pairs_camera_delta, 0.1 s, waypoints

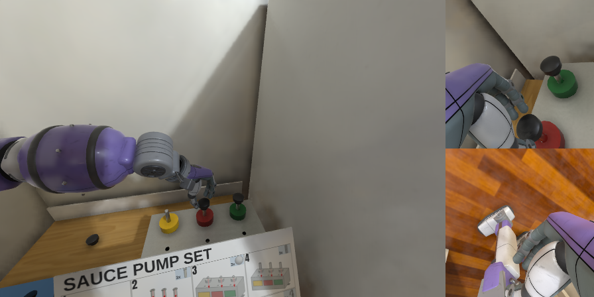R 187 881 163, -28 8 96, -23 96 -15, 30, tips 15 25 124, 21 69 125, 4 69 126, -12 70 122. L -60 150 447, 0 89 46, -55 38 -74, 35, tips 14 -20 124, 24 -70 125, 6 -70 125, -10 -43 55. Base. Camera 1332, 0 -89 -45

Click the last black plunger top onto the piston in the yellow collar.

R: position x=+0 y=+0 z=+0 rotation rx=+0.2 ry=-0.3 rz=+0.1 grip=+1 thumb thumb_x=+0 thumb_y=-1 thumb_z=+0 index index_x=+0 index_y=-1 index_z=+0 middle middle_x=+0 middle_y=+0 middle_z=+0 ring ring_x=+0 ring_y=+1 ring_z=+0 | L: position x=-18 y=-17 z=+0 rotation rx=-0.5 ry=-0.2 rz=+0.1 grip=+13 thumb thumb_x=+0 thumb_y=+6 thumb_z=+0 index index_x=+0 index_y=-7 index_z=+0 middle middle_x=+0 middle_y=-8 middle_z=+0 ring ring_x=+0 ring_y=+1 ring_z=+4 | base forward=+0 left=+0 turn_left=+0.0
